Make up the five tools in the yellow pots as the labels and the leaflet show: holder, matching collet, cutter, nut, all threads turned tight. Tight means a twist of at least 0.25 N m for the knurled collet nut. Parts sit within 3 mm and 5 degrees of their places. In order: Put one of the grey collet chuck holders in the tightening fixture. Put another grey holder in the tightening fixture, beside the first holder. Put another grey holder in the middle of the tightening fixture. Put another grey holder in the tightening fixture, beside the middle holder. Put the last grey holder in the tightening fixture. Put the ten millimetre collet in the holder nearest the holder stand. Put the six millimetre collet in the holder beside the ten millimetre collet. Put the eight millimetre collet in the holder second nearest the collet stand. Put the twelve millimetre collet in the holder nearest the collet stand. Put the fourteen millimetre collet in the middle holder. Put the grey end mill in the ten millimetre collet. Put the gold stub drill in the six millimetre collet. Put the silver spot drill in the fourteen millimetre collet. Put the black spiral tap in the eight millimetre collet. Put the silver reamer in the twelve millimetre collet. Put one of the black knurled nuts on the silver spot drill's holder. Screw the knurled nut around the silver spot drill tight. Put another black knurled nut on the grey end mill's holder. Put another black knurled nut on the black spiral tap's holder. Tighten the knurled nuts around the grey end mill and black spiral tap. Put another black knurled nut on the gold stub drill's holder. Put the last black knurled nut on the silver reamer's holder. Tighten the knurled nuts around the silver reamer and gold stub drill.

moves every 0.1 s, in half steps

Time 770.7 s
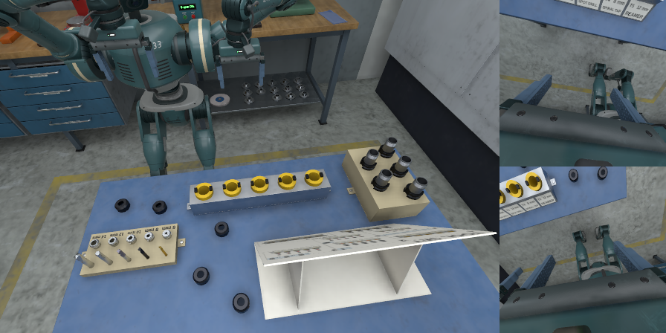C550 R420589403500600501401500490110e347547419 L489611425500600500400500491110e525567490

hold
R500494500 L500494500
R500482500e500482500 L500482500e500482500
R500466500e500464500 L500466500e500464500
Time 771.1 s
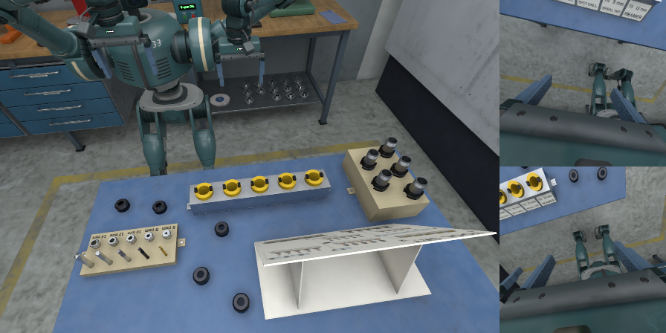C550 R420586403500600501401500490110e347546419 L489608425500600500400500491110e525565490

R500452500e500456500 L500454500e500454500
R500446500e503456501 L500446500e498452501
R500452500e501456502 L500452500e498456501
R500460500e500458500 L500458500e500458500
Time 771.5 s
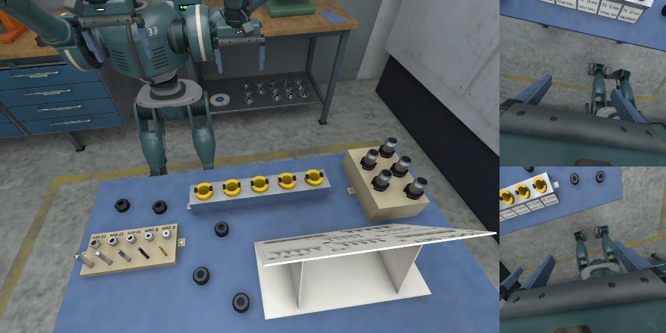C550 R420576403500600501400500490110e348536419 L489598425500600500400500491110e524555490

R500464500e499460498 L500462500e502460499
R500470500e497460497 L500470500e504464499
R500484500e497474499 L500486500e504478499
hold
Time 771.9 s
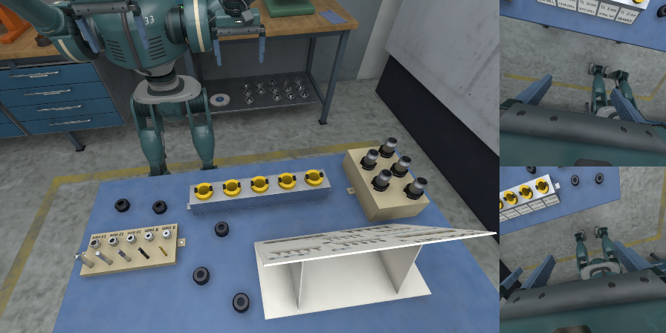C550 R420571403500600501401500490110e347529418 L489592425500600500400500491110e525548490

hold
hold
hold
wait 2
L504502501500498500500
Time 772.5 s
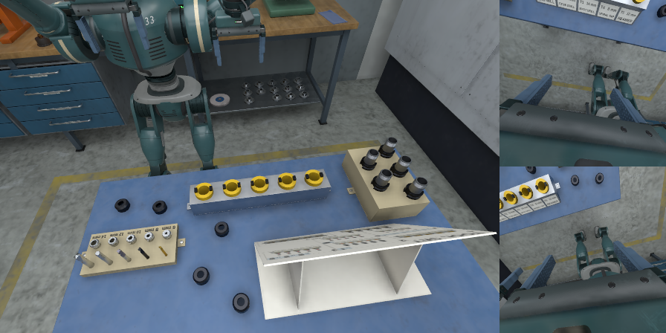C550 R420571403500600501401500490110e347529419 L489592425500600500400500491110e525548490

L511506502498496501500
L516510505498494501500e505514515
L520514508499492503500e504516518
L524516509499490503500e508524518
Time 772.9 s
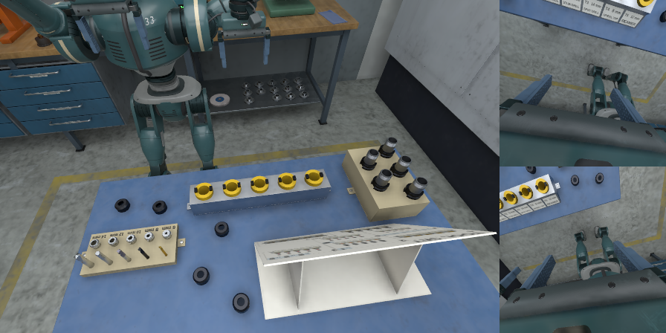C550 R420571403500600501401500490110e347529419 L493594426499600499401499487110e526551493

L526520508499490503500e511528520
L526526508499490504500e510532518
L526532508499490504500
L522536508499492504500
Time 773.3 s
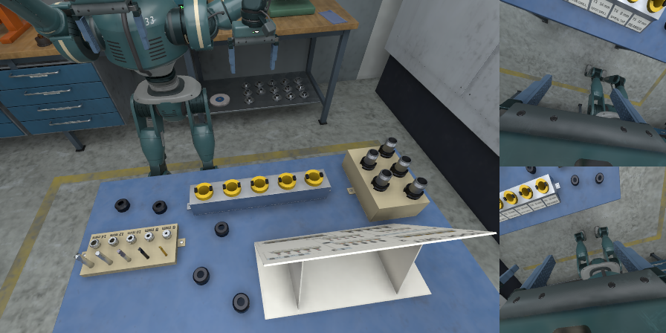C550 R420571403500600501401500490110e347529419 L499600428496600498402495478110e529559497

L516538505499494504500e514544510
L513540502499494504500e514548504
L508544499501496504500e514550497
L503546497e514552491
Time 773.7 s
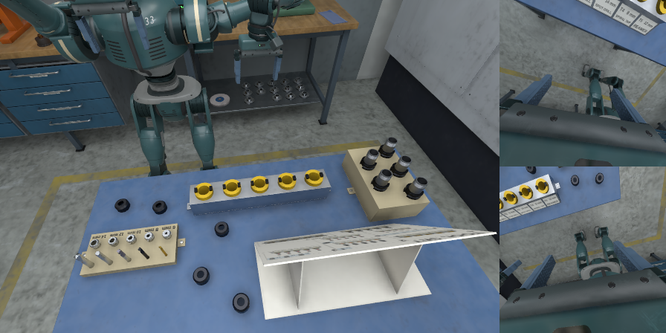C550 R420571403500600501401500490110e347529419 L501610428492600498404492475110e532569498

L498542494501502502500e512550485
L491542492501504502500e511548482
L488540489502506499500e511542475
L487536485501508497500e509534472
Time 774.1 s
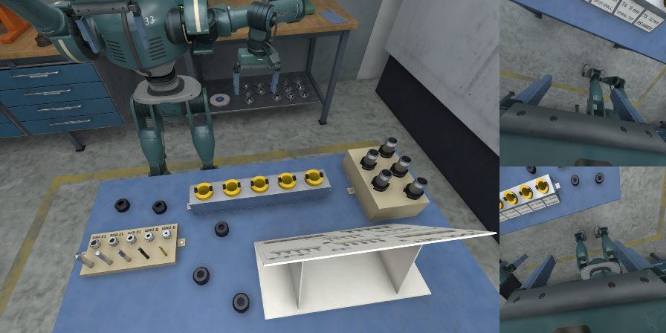C550 R420570403500600501401500490110e347529419 L500618426492600499403492478110e534579495

L484532484501508497500e507526470
L483528487501508496500e507518470
L485524486501510496500e505516471
L487518485500510494500
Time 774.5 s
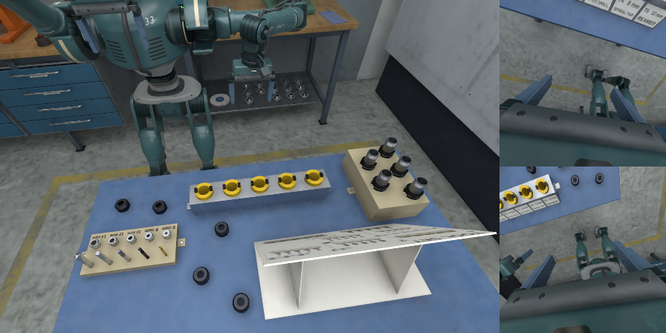C550 R420571403500600501401500490110e347529419 L496624423494600500401494485110e535584488

L488516489500508494500
L489512491500506494500
L491510492500506494500
L496508493
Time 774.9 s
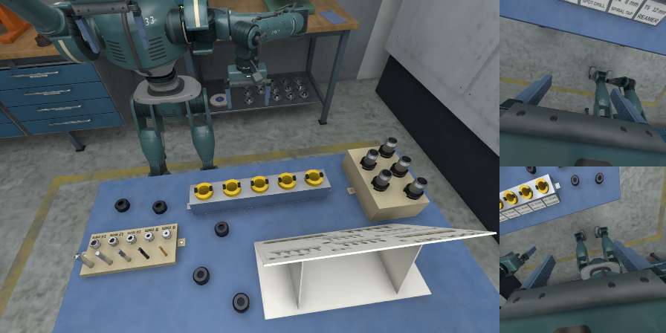C550 R420570403500600501401500490110e347529419 L494627421499600500401499489110e535586483

L496506495499504498500
L499502496499502498500e501496496
Le499494498
L500500500
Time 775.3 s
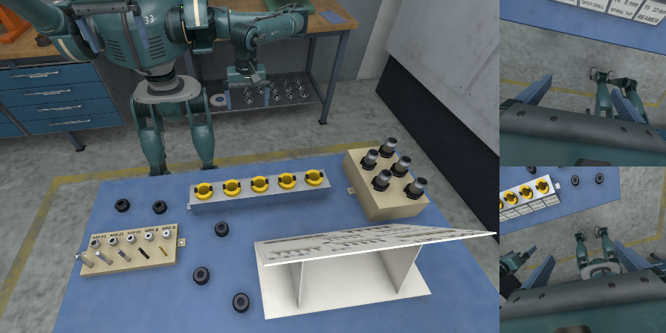C550 R420570403500600501401500490110e347528418 L494627421500600500400500490110e535585482

hold
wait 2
B501502500
B503505500
B506509501
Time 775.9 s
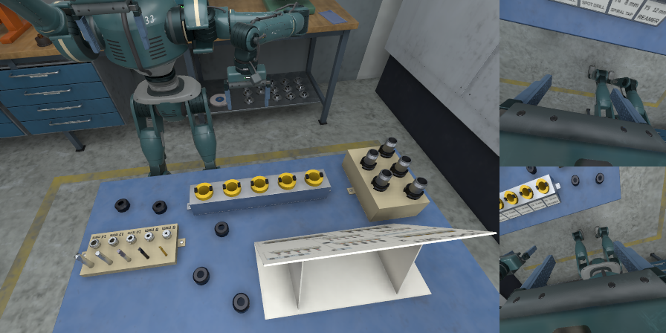C550 R421570403500600501401500490110e348528418 L494627420500600500400500490110e536585481

B509513501
B511516501
B514520502
B516523502
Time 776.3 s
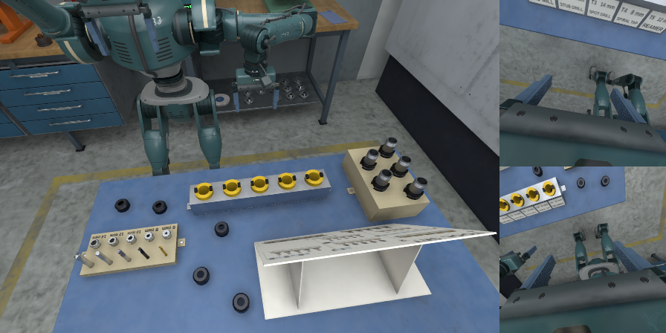C550 R428570399500600501401500490110e355528414 L502627417500600500401500490110e543585478

B518527502
B519529502
B521531503
B523533503
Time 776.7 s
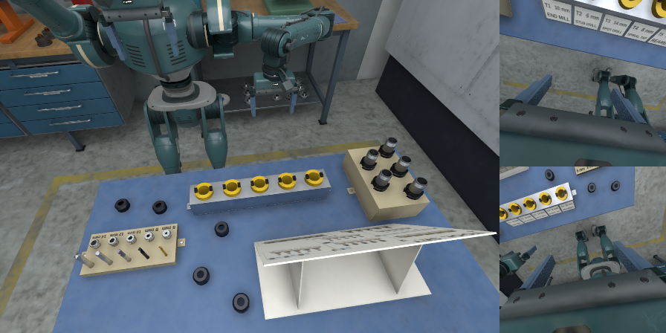C550 R440570393500600501401500489110e369528406 L514627411500600500401500489110e557585472

B524535503
B524537502
B525539503
B526539503
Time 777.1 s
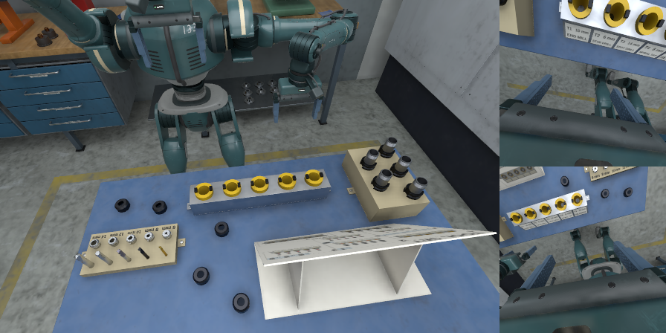C550 R460570384500600501401500488110e387528397 L533627402500600500401500488110e574585464

B526538503
B527539503
B526538503
B526538503
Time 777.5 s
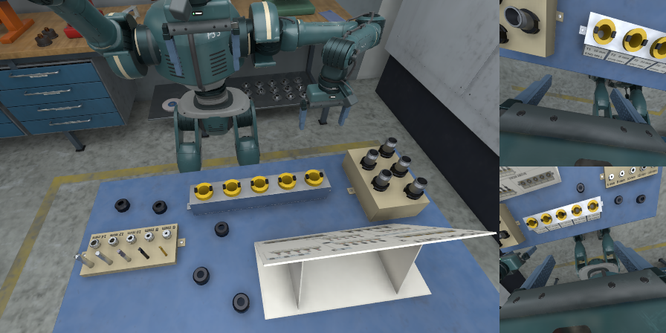C550 R478570374500600501401500487110e405528387 L552627394500600500401500488110e591585456

B524536503
B523535503
B522533502
B521530502
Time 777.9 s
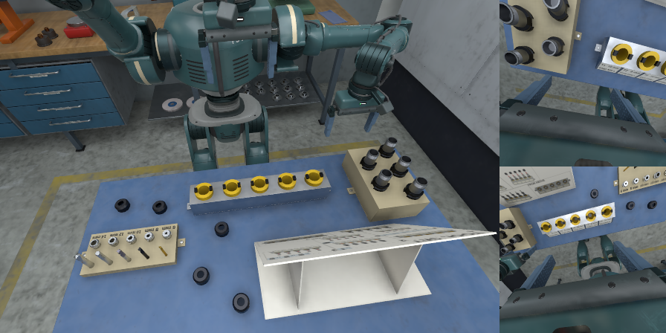C550 R495570366500600501401500486110e422528379 L568627386500600500401500487110e608585449

B519528502
B517525502
B514522502
B512518502
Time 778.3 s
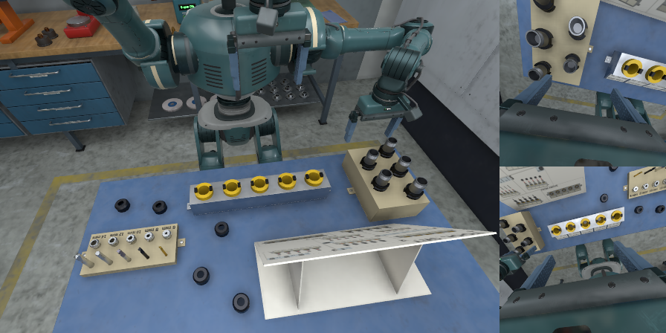C550 R508571360500600501401500486110e434528372 L581627381500600500401500486110e620585444

B510515501
B508511501
B505507500
B502504500
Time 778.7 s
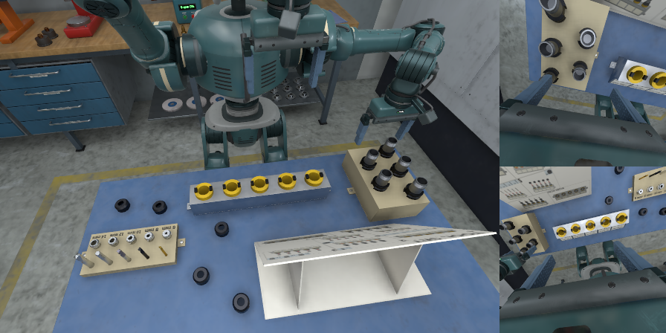C550 R514571358500600501401500485110e440528369 L587627378500600500401500486110e625585441

hold
hold
hold
hold
hold
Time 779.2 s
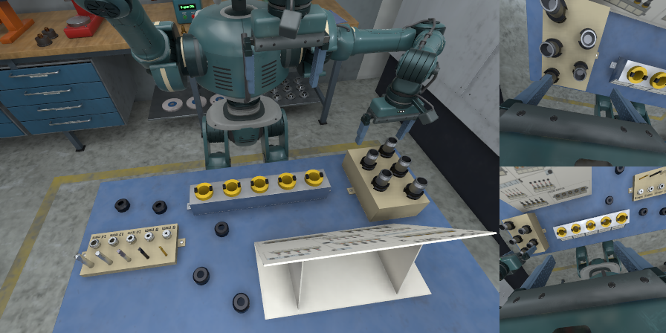C550 R514571358500600501401500485110e440528370 L587627379500600500401500486110e626585441

R479514494500504500460 L501510496500500500460
R455532486500510500460 L502518493500500500460
R433546476500514500460 L500514494500502500460
R423554473500516500460e422516488 L499504498500500500460
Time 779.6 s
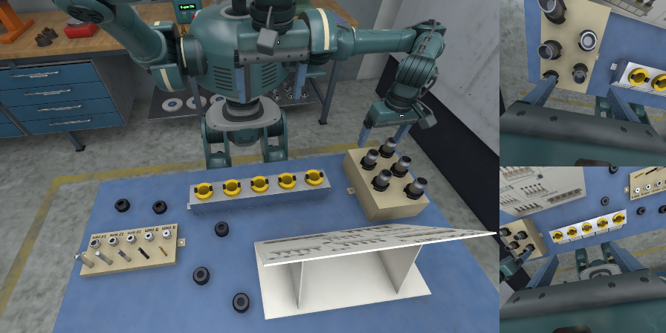C550 R506576355500600500400500492092e432530367 L587630378500600500401500487091e626586441

R417558473500516500460e418520494 L500500500500500500460
R415558472500516500460e417524496 L500500500500500500464
R415560472500518500461e420528500
R415560472500518500500e423530503
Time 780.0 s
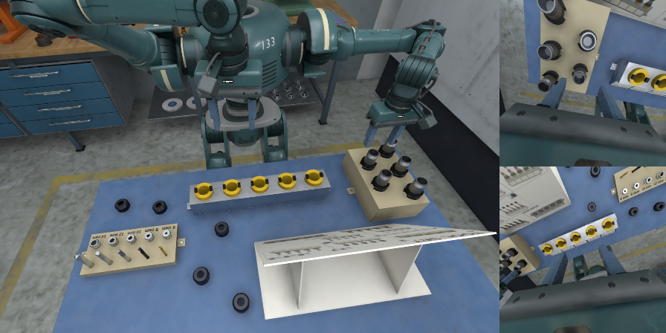C550 R488589349501600500400501504056e414535366 L587630377500600500401500486055e626586441

R415560472501518502500e425534504
R415558472501518502500e429536507
R415558472500518500500e430538513
R415560472500518500500e432540517
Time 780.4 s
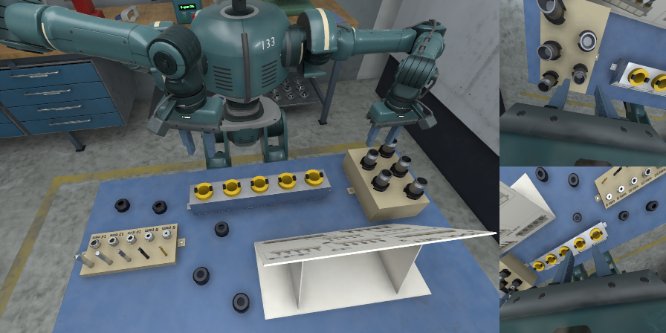C550 R469602343500600500402500518035e398543368 L587630377500600500401500486046e626586441

R417558473500516500500e436542517
R417558473501516502500e441540520
R415558472499518503500
R415560472498518501500
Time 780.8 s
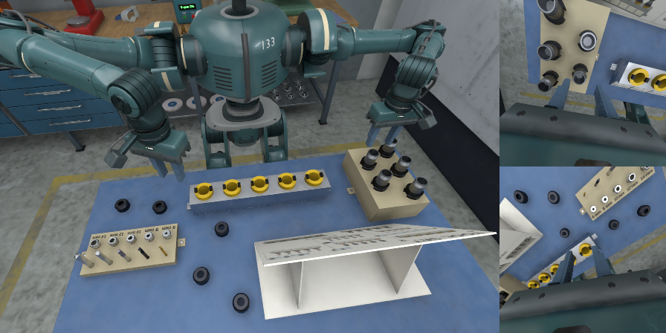C550 R451615337500600500405500530035e385552373 L587630377500600500401500486046e626586441

R417558473500518500500
R415560472500518500500
R415560472500518500500e458556525
R415560472501518502500
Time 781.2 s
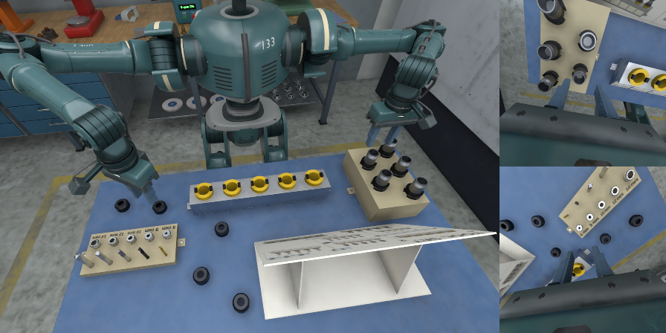C550 R433628331501600500410501543035e374564378 L587630377500600500401500486046e626586441

R415560472499518503500
R420560474498518501500e471548527
R425564477498518501500
R431568477501518502500
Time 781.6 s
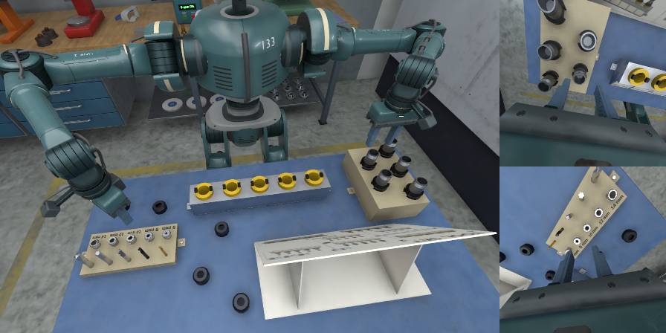C550 R415641325500600500416500555035e368574383 L587630378500600500401500486046e626586441

R454558484501514502500
R478542492498508501500e496522501
R491522497e495520504
Re500506500
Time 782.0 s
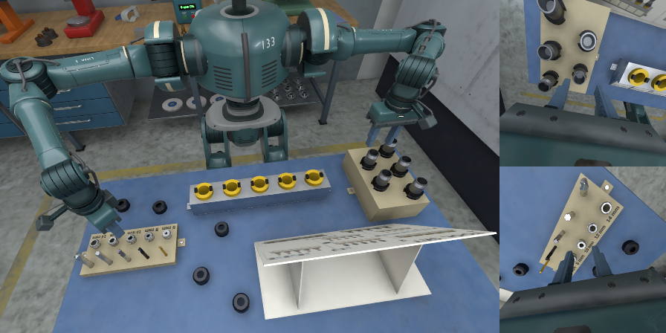C550 R409650323500600500420500560035e367578384 L587630377500600500401500486046e626585441

R500500500
R502498499500500500500
hold
R500500500
hold
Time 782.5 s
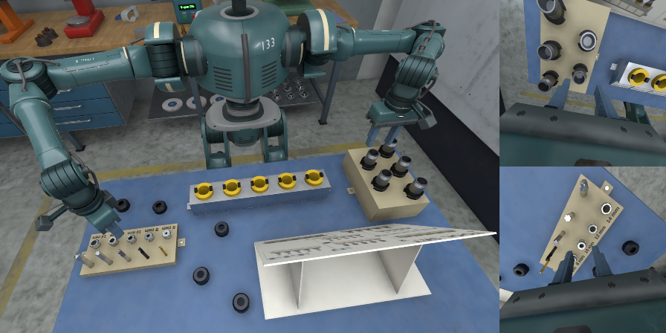C550 R408651323500600500420500560035e367578384 L587630377500600500401500486046e626586441

hold
L504510507
L510522511
L508536510
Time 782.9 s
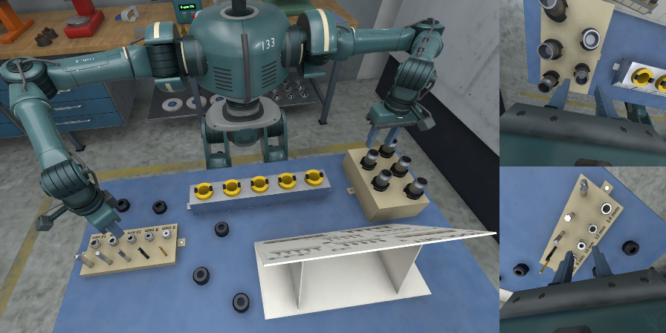C550 R408651323500600500420500560035e367578384 L588633379500600500401500486046e626585443

L503546503
L500550500
L500548500
L500542500
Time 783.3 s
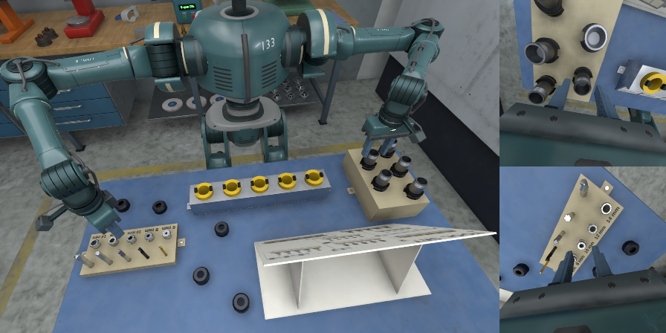C550 R408651323500600500420500560035e367578384 L588643379500600500401500486046e625586444

L500532500
L500518500
hold
hold
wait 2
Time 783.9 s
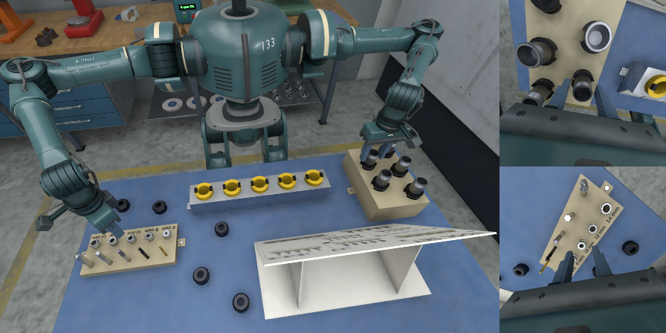C550 R408651323500600500420500560035e367578384 L588647379500600500401500486046e625586444

L500500500500500500474
hold
hold
hold
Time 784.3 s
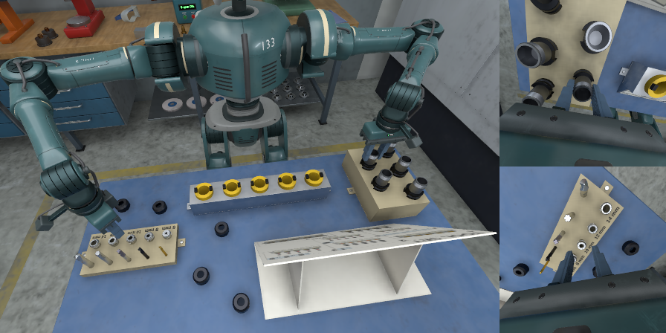C550 R408651323500600500420500560035e367578384 L588647379500600500401500486032e625586444

hold
hold
L500486500
L500460500
L499432498
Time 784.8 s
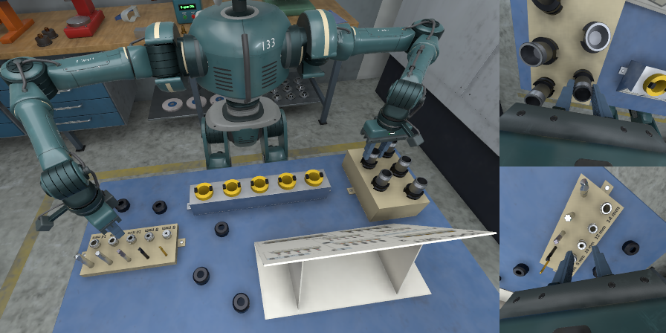C550 R408651323500600500420500560035e367578384 L588644379500600500401500486032e625586444

L498412501
L489410498
L473418494
L448436490
